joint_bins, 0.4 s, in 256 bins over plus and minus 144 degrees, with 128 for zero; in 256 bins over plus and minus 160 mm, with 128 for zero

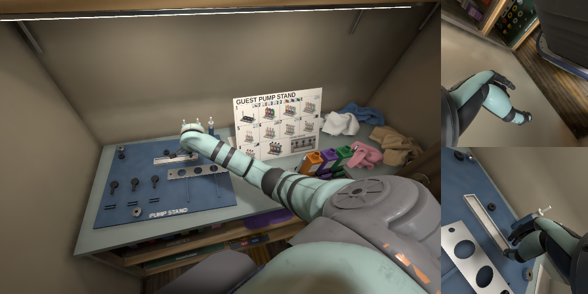R joints 33 22 -26 87 36 -94 70, 549 -190 914, -2 -4 -100, 99 -17 -1, 16, tips 13 25 104, 20 54 106, 5 53 105. L joints -38 8 -4 86 10 -45 1, 24 326 611, -48 23 -85, -86 5 50, 39, tips 13 -4 104, 12 -75 105, 6 -36 62. Torso joints 352. Base. Head -31 46. Camera 76 -42 1482, 57 -36 -74, -52 -85 2

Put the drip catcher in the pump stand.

136 120 127 112 121 131 136 50 128 128 128 128 128 128 128 128 128 128 128 128 128 128 128 128 124 128 128 128 128 128 128 128 128 128 128 128 128 128 128 128
